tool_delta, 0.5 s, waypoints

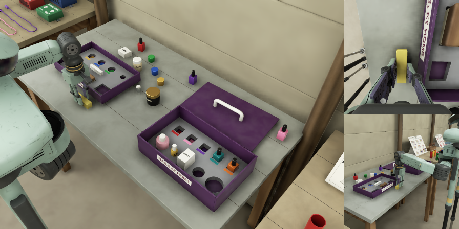R -349 882 957, 0 100 0, 68 0 73, 25. Base. Camera 914, 1 71 70, 100 -1 0

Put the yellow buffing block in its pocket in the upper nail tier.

R500500481500500500495 B500500500
